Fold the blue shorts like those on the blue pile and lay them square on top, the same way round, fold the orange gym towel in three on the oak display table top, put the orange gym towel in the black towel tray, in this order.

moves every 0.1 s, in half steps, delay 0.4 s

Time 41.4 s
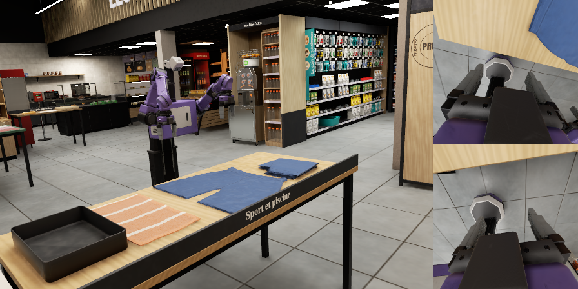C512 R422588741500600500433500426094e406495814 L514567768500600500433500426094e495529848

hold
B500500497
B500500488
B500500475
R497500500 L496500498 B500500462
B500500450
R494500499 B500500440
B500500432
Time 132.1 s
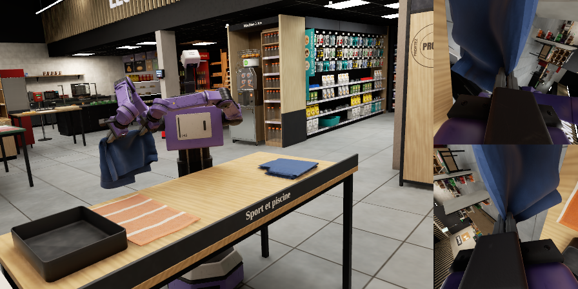C512 R368568640439562549548578461007e381509691 L397568677439562549451421538007e506531688

B500500529
R504498499 B500500535
L503500500 B500500542
B500500548
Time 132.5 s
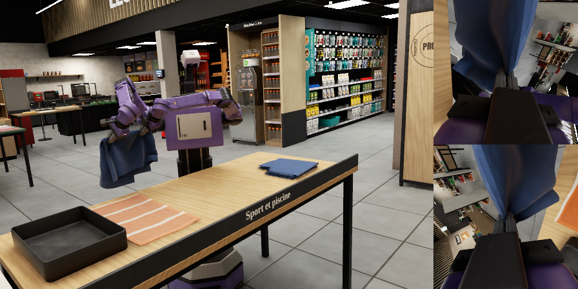C512 R370568638438562547549578462007e382509690 L399568676438562548450422537007e507531689

B500500555
R503498500 L503498500 B500500560
B500500566
R503498500 L504498502 B500500570
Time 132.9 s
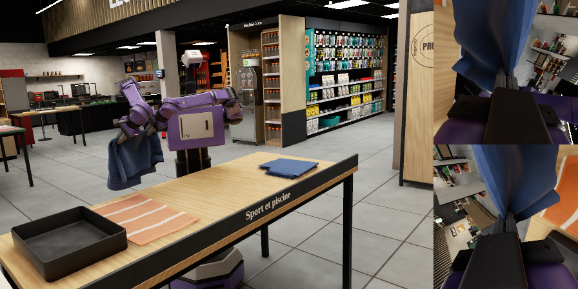C512 R384568629433562541553578468007e389509682 L408568670433562541447422532007e514531693

B500500575
B500500579
B500500582
R503498500 B500500584
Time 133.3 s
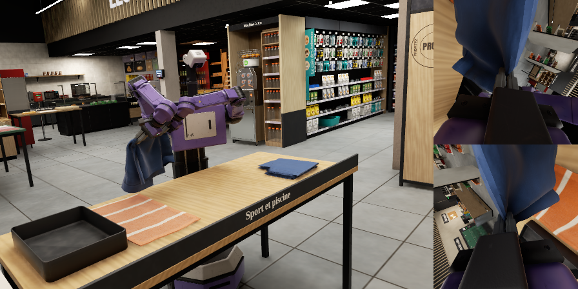C512 R408568618427562528558578478007e404509672 L425568662427562528442421522007e524531704

B500500587
R501498502500498500500 B500500589
B500500589
B500500589
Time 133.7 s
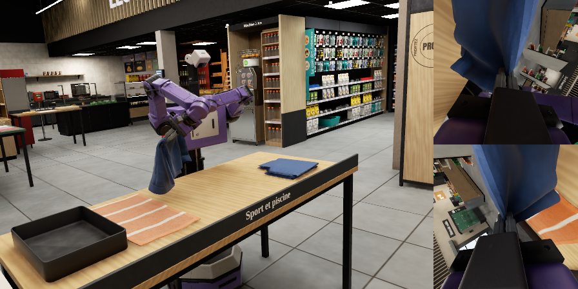C512 R442568610422562511561579491007e425509662 L449568657422562511439421508007e536531720

B500500589
B500500588
B500500586
B500500584
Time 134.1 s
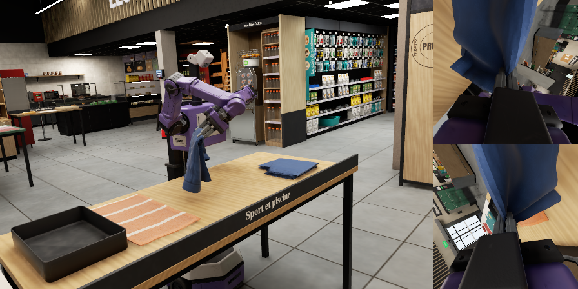C512 R481568611422562490562578507007e451509656 L475568658422562491439421493007e543531740

B500500581
B500500578
B500500573
B500500569
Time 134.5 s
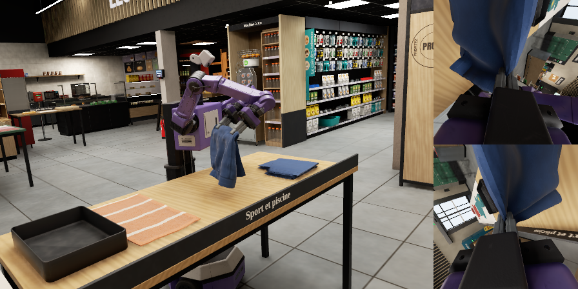C512 R517568621427562471558578523007e477509657 L500568665427562472442421478007e546531762

B500500563
B500500558
R499498498 B500500552
B500500546
